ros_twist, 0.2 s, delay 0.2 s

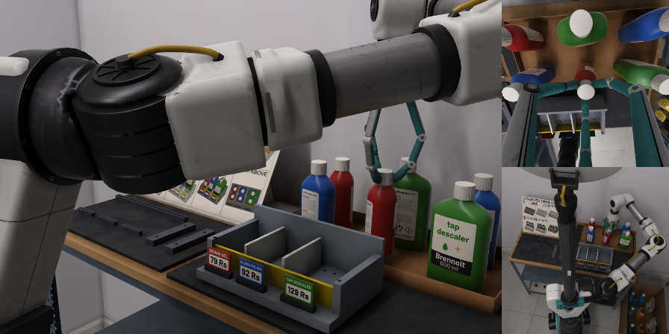R 566 -364 984, 0 0 -100, -79 -62 0, 25, tips 0 -18 199, 17 10 199, -17 10 199. Base. Camera -334 -478 1232, 89 37 -26, 38 -92 0

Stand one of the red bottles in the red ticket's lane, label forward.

twist: {linear: {x: -0.043, y: 0.100, z: 0.091}, angular: {x: 0.01, y: 0.00, z: -1.11}}
gripper: {position: 0.010}
thumb: {thumb_x: 0.000, thumb_y: 0.005, thumb_z: 0.000}
index: {index_x: 0.000, index_y: -0.005, index_z: 0.000}
middle: {middle_x: 0.000, middle_y: -0.005, middle_z: 0.000}
cmd_vel: {linear: {x: 0.000, y: 0.000}, angular: {z: 0.00}}
